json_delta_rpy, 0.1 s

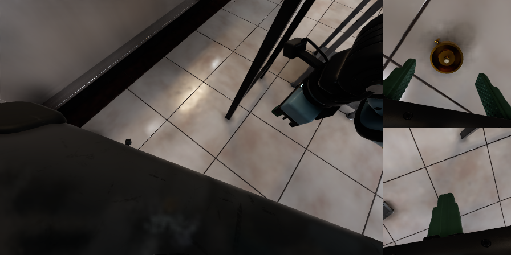R 518 -128 597, 19 5 -98, 89 -43 15, 0. L 276 350 97, -1 1 -100, 13 -99 -1, 85. Base. Head 20 69. Camera 284 19 916, 34 12 -93, 34 -94 0

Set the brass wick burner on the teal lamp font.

{"left": {"position": {"x": 0.1, "y": 0.1, "z": -1.8}}}
